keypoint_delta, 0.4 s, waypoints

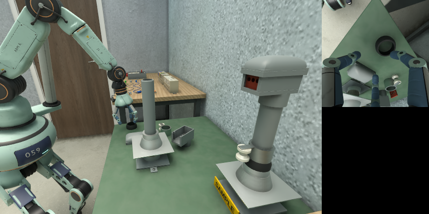R -186 349 750, 15 99 -3, 89 -12 44, 78, tips 0 -47 146, 41 23 146, -40 24 147. Base. Camera 418, -1 35 94, 100 2 0

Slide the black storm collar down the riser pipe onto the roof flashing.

R505520521475491485456513532t500500500i500500500m499500499
